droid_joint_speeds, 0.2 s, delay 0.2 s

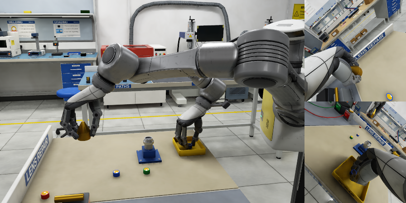R joints 98 22 -72 112 -118 80 -100, 428 162 846, 0 0 -100, 84 55 0, 14, tips 16 35 134, 25 65 136, 7 65 136, -11 59 131. L joints 117 80 -115 98 86 -53 55, 719 440 987, 0 0 -100, -98 -21 0, 30, tips 15 -28 134, 25 -72 136, 6 -75 135, -11 -67 131. Torso joints 525. Camera 396 1100 1282, 18 -94 -28, -98 -18 0

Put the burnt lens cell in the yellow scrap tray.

[0.00, 0.00, 0.00, 0.00, 0.00, 0.00, 0.00, 1.00, 0.000, 0.000, 0.000, 0.000, 0.000, 0.000, 0.000, 0.000, 0.000, 0.000, 0.000, 0.000, 0.00, 0.00, 0.00, 0.00, 0.00, 0.00, 0.00, 0.86, 0.000, 0.000, 0.000, 0.000, 0.000, 0.000, 0.000, 0.000, 0.000, 0.000, 0.000, 0.000, 0.000]
